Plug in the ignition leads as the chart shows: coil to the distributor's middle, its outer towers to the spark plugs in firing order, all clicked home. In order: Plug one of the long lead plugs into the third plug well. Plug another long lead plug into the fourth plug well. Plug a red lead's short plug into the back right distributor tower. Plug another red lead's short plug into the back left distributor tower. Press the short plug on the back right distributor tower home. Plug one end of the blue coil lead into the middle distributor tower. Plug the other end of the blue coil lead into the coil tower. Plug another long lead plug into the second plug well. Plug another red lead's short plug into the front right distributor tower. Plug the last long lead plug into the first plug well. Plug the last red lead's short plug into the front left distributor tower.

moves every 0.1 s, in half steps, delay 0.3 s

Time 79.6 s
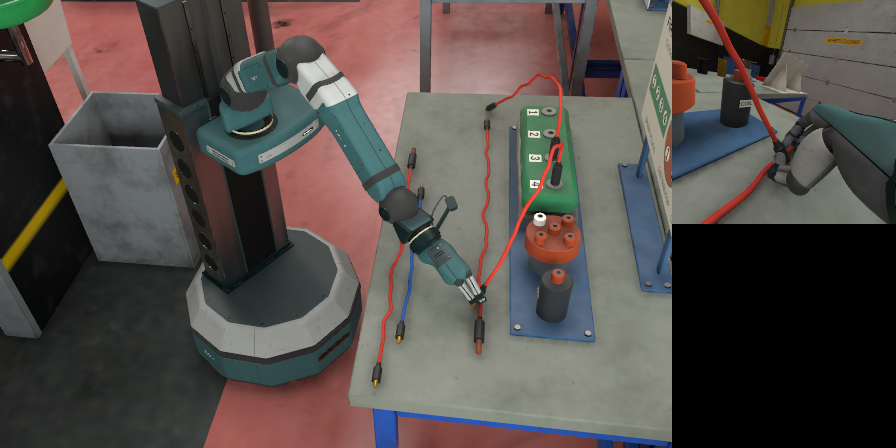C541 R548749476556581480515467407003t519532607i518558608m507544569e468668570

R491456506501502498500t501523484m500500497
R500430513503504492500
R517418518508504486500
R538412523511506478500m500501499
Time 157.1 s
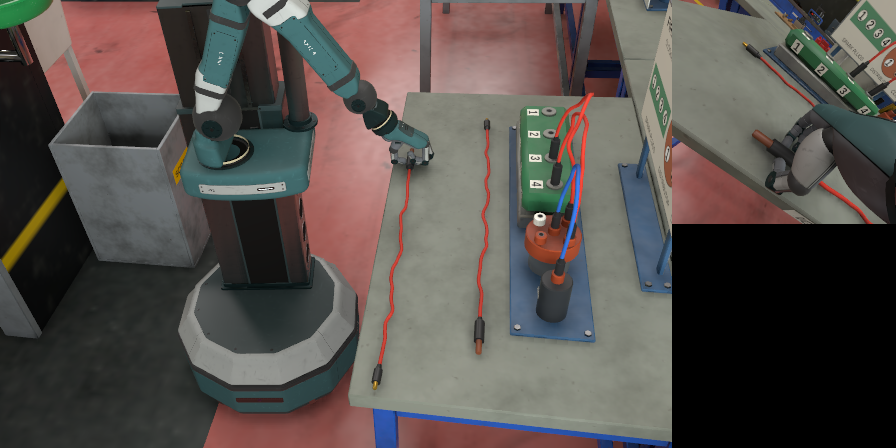C541 R526754589501600506598500480010t517525606i518557608m506544574e440635595

Rt502521490i504481485m500500497
Rt502521489i504477484m500500497
Rm500500497
Ri505477484m500500497
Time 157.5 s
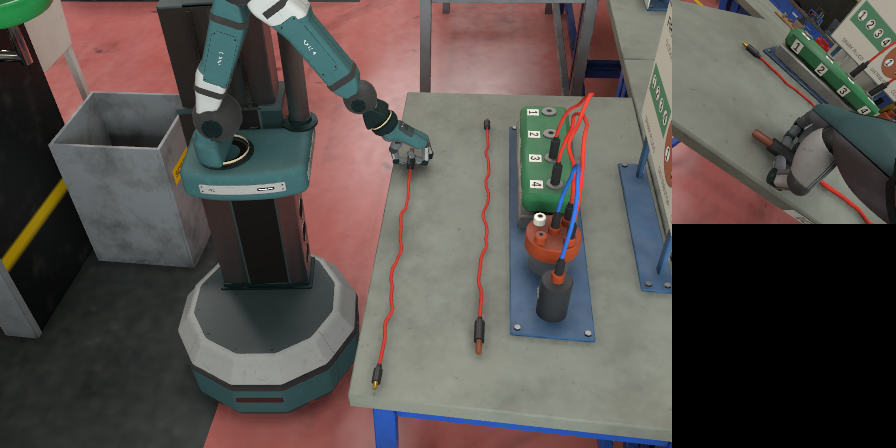C541 R526754589501600506598500480006t518529606i519556608m506544572e440635595

Ri505476483m500500497
R500488500
R501464498498498499500t502519488m500500497
R510440497496496495500
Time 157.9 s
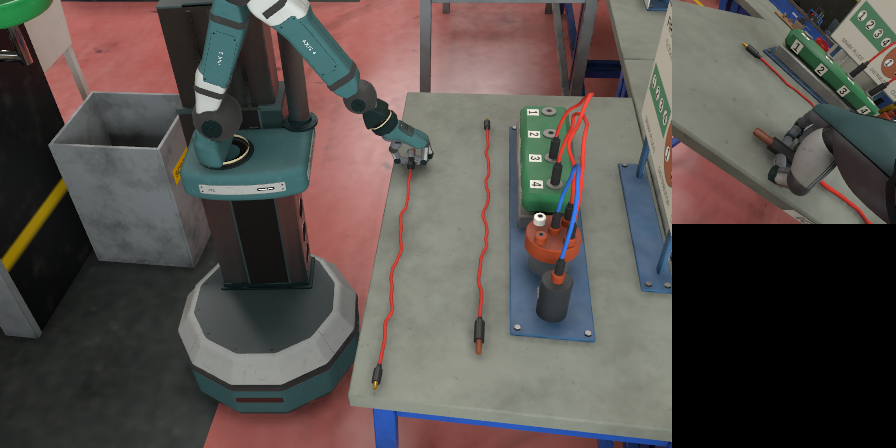C541 R526754589501600506598500480004t518531607i519557609m506544568e440635595

R521422496493492490500t502519487m500500497
R538416493488488486500
R552418491482482481500
R561426488478480479500
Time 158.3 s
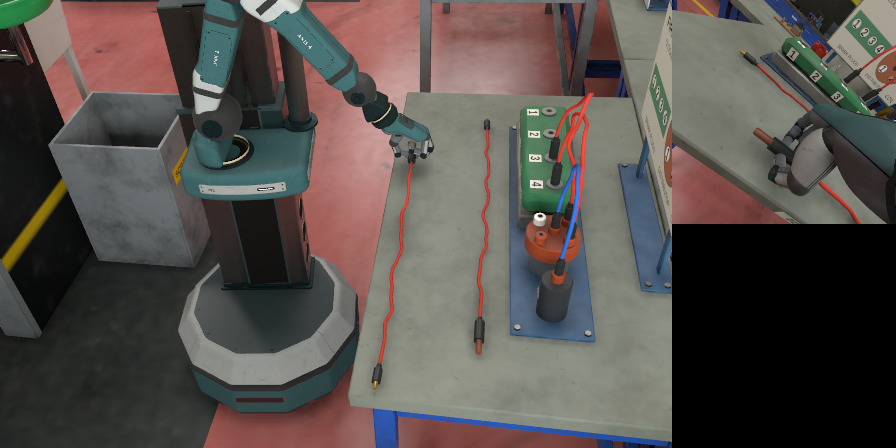C541 R527748589503600505598498481004t518531607i518557609m507544565e435633595

R566436489477480478500
R567448488474480481500
R568458486472478481500
R569464484470480483500
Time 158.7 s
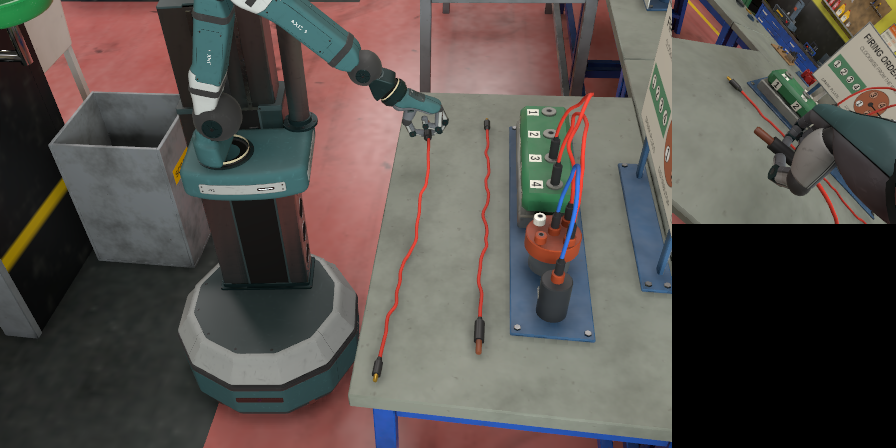C541 R537731587516599494599484494004t518532607i518557610m507544563e429632596

R569470484469480484500
R569476484469482484500
R566480485468482486500
R561482488468482486500
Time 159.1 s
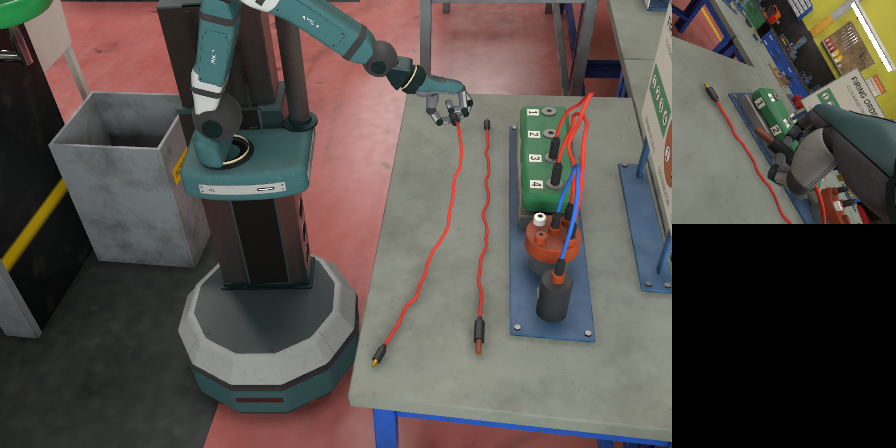C541 R552721583530593478595472513004t519532607i518557610m507544563e435633596

R556484492468484486500
R552486494468484486500
R546488495468484486500
R542490497466486485500
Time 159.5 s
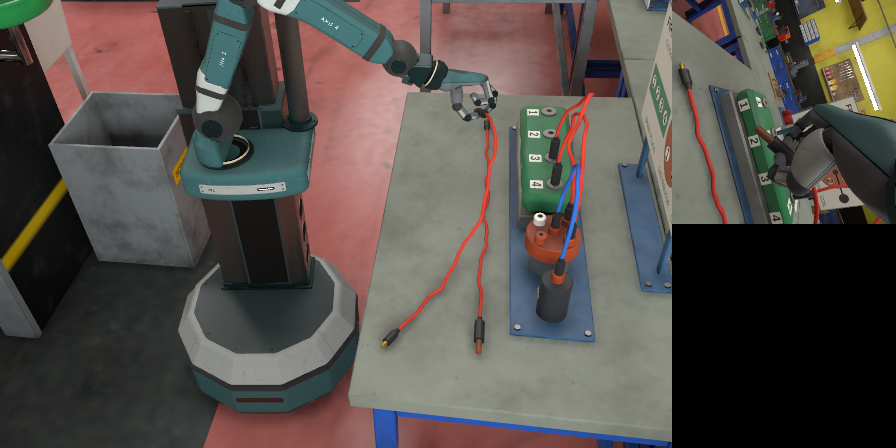C541 R568715579544581462588468535004t519532607i518557610m507544563e445637595

R538490499466486485500
R536492502466486485500t500518488i506475481m500501499
R532494504466488485500
R529496504466488485500
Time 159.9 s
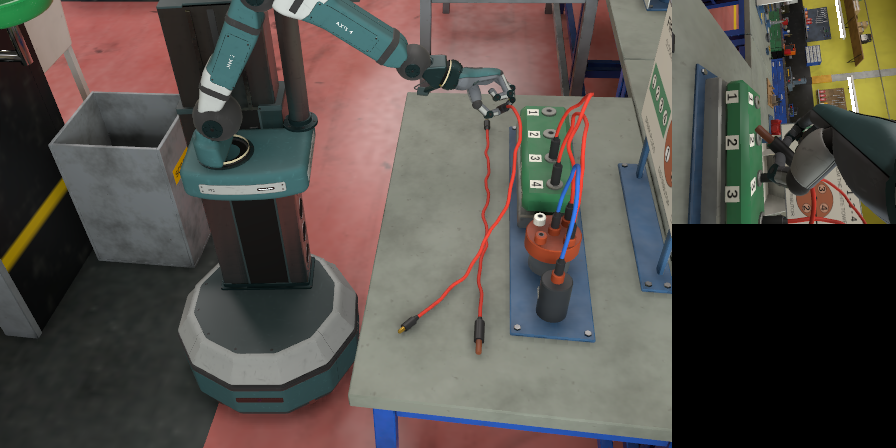C541 R578713578555567451581470550004t519532607i518558610m507544563e450639594

R526498505465490486500
R526496505465490486500
R528496506465492484500
R528498506465494484500
